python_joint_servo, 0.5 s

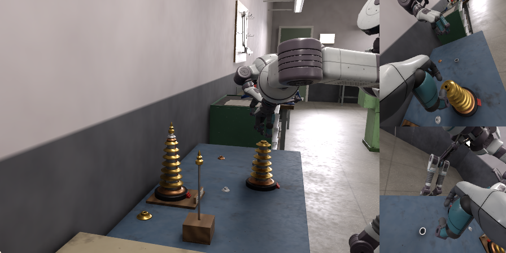R joints 128 59 -117 97 134 -89 -113, 586 -330 257, -3 3 -100, -80 60 4, 24, tips 24 27 133, 25 88 135, 9 54 93. L joints 122 43 -111 129 63 -40 37, 545 -23 234, 2 -3 -100, -49 87 -3, 16, tips 24 -33 134, 26 -84 135, 9 -54 92. Torso joints 481. Base. Camera 451 1532 603, 26 -94 -21, -96 -27 1
right.servo_j([2.236, 1.031, -2.047, 1.692, 2.330, -1.557, -1.971])
right.gripper.move(0.024)
right.move_thumb(0.024, 0.027, 0.133)
right.move_index(0.025, 0.088, 0.135)
right.move_middle(0.009, 0.054, 0.093)
left.servo_j([2.128, 0.756, -1.936, 2.246, 1.096, -0.707, 0.645])
left.gripper.move(0.016)
left.move_thumb(0.024, -0.033, 0.134)
left.move_index(0.026, -0.084, 0.135)
left.move_middle(0.009, -0.054, 0.092)
torso.move(0.481)
base.move(0.000, 0.000, 0.000)

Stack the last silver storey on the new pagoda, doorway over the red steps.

right.servo_j([2.050, 0.840, -2.108, 1.608, 2.070, -1.616, -2.467])
left.servo_j([2.270, 1.033, -2.019, 2.283, 1.555, -0.655, 0.016])
left.move_index(0.025, -0.084, 0.135)
left.move_middle(0.009, -0.054, 0.093)
